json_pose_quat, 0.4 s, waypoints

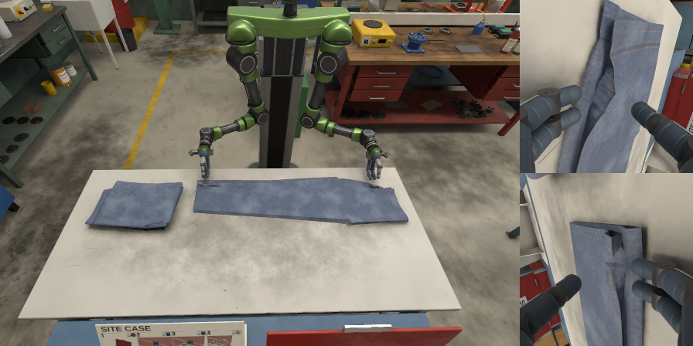R 427 -427 53, 82 0 -57, -57 0 -82, 46, tips 0 -32 145, 12 31 146, -12 31 147. L 456 472 53, 82 0 -57, 57 0 82, 46, tips 0 32 145, 12 -30 147, -12 -31 147. Base. Camera 1319 -174 1114, -65 3 -76, 3 100 1
{"right": {"position": [0.427, -0.427, 0.053], "rotation": [0.329, -0.628, 0.625, -0.328], "gripper": 0.046, "thumb": [0.000, -0.032, 0.145], "index": [0.012, 0.031, 0.146], "middle": [-0.012, 0.031, 0.147]}, "left": {"position": [0.456, 0.472, 0.053], "rotation": [0.327, 0.626, 0.628, 0.328], "gripper": 0.046, "thumb": [0.000, 0.032, 0.145], "index": [0.012, -0.030, 0.147], "middle": [-0.012, -0.031, 0.147]}, "base": [0.000, 0.000, 0.000]}

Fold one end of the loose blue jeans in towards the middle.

{"right": {"position": [0.401, -0.427, 0.092], "rotation": [0.302, -0.641, 0.640, -0.298], "index": [0.012, 0.031, 0.147]}, "left": {"position": [0.423, 0.472, 0.092], "rotation": [0.298, 0.640, 0.643, 0.298], "index": [0.012, -0.031, 0.147], "middle": [-0.012, -0.032, 0.147]}}
